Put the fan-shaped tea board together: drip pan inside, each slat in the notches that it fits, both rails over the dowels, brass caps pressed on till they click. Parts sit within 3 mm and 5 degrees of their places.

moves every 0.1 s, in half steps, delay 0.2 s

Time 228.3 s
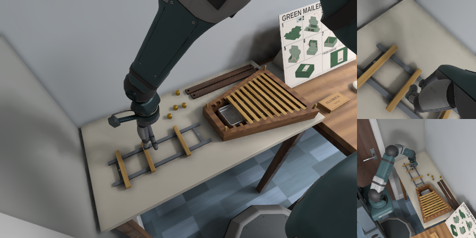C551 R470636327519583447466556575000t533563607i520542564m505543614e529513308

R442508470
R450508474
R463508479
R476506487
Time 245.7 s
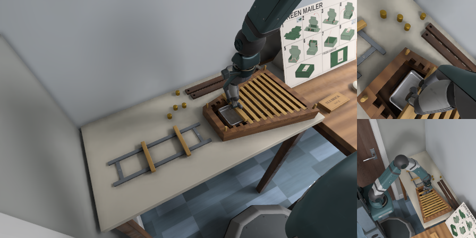C551 R543636365522582448468557576000t531560608i520542564m505541613e565501331

hold
R500502500504500502500
R500506500507500503500
R500510500
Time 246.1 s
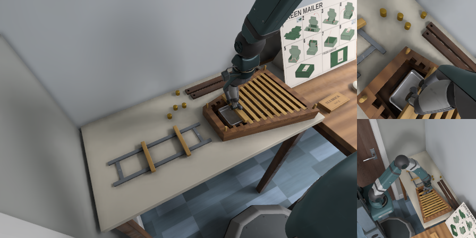C551 R543636365522582448468557576000t531560608i520542564m505541613e565501331

R500512500503500500500
hold
hold
R500500500500500500500
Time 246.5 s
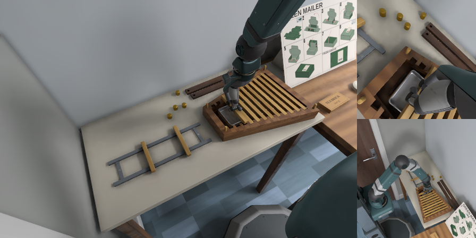C551 R543638365521584450467554578000t531560608i520542564m505541613e565501332

R500500500
hold
R500502500
R500506500
R500506497
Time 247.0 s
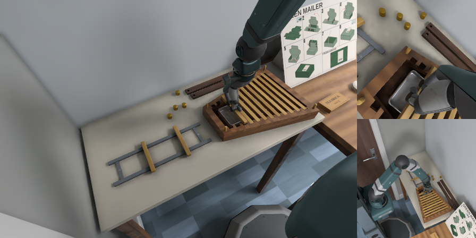C551 R543638365521585451467553578000t531560608i520542564m505541613e565501332

R502504496
R502502499497500500500
R500502500496500498500
R500502500496500498500
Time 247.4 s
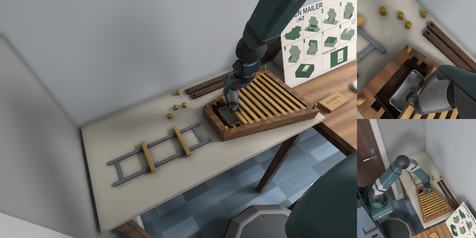C551 R543640364521584451467554578000t531560608i520542564m505541613e564502332

R501502502
hold
R503500500
R503500500
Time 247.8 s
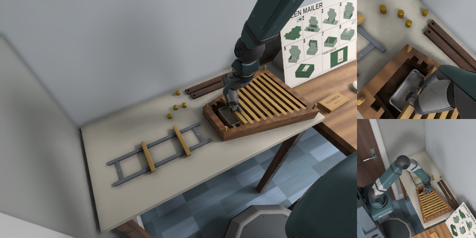C551 R543640365522583449467556576000t531560608i520542564m505540612e564503333

hold
hold
Rt507505497m500502499
Rt507509495i501500500m500504499
Rt506511493m500505500
